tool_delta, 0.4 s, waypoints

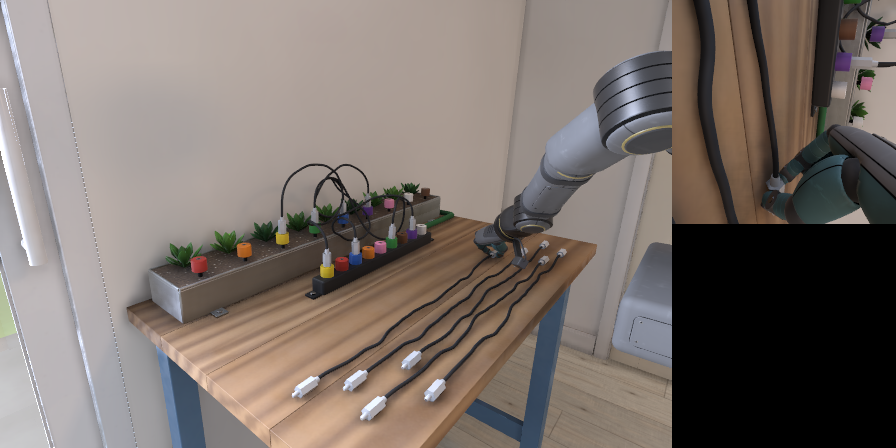R 363 343 858, 49 70 51, -73 2 68, 0, tips 14 32 103, 13 53 106, 6 36 55. Base. Camera 354, 0 30 95, 100 1 0

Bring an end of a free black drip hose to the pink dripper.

R469500470503504501500t501519492i505472487m500501498 B500500500
